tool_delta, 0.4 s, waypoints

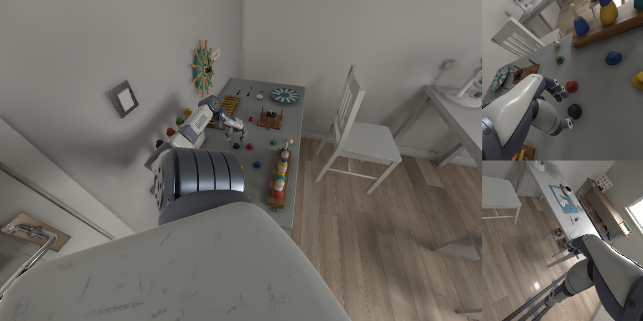R 517 195 174, 0 100 0, 94 0 33, 96, tips 15 -12 123, 21 106 124, 4 106 125, -13 107 122, -28 104 102. L -25 604 678, 0 100 0, -97 0 -25, 39, tips 15 -20 124, 24 -73 125, 7 -74 125, -10 -40 66, -21 -39 60. Base. Head 71 48. Camera 1435, 0 75 67, 100 0 0

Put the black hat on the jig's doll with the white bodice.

R500500500 L499500516500500500492t500496500i500504500m499504500r500500499l499500499 B500500500
